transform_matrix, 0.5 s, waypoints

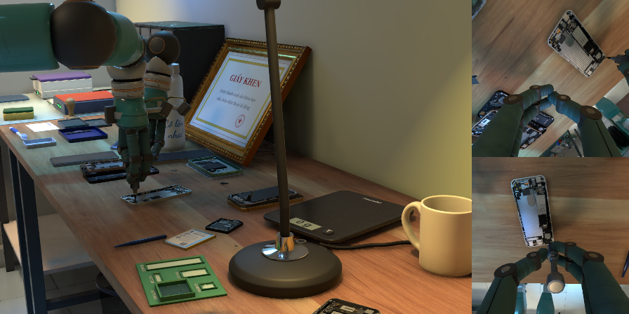R 518 -112 64, 0 0 -100, 7 -100 0, 4, tips 0 -11 144, 12 10 146, -12 11 145. L 581 20 57, -28 -12 -95, -70 -65 29, 0, tips 0 5 144, 12 -3 146, -12 -4 145. Base. Camera 172 -1256 391, 43 87 -25, 90 -45 -2
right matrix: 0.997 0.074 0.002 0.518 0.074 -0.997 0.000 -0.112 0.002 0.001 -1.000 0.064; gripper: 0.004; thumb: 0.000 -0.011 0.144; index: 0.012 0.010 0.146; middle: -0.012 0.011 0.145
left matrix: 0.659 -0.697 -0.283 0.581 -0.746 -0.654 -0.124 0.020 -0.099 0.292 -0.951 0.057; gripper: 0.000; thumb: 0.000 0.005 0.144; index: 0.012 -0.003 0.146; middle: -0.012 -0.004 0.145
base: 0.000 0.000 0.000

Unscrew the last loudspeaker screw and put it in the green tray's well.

right matrix: 0.997 0.074 0.001 0.517 0.074 -0.997 -0.001 -0.112 0.001 0.001 -1.000 0.067; gripper: 0.000; thumb: 0.000 0.009 0.134; index: 0.012 -0.008 0.137; middle: -0.012 -0.006 0.138
left matrix: 0.658 -0.697 -0.283 0.581 -0.746 -0.654 -0.123 0.020 -0.099 0.292 -0.951 0.056; thumb: 0.000 0.003 0.144; index: 0.012 -0.003 0.145
